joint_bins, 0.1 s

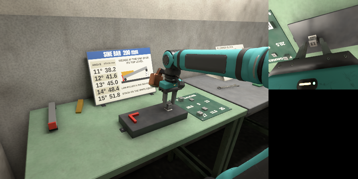R joints 22 -27 126 0 81 -6, 361 -120 71, 0 0 -100, 28 96 0, 44. Camera -5 513 447, 64 -66 -39, -71 -70 2

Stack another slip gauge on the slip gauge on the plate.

128 128 127 128 130 128 102
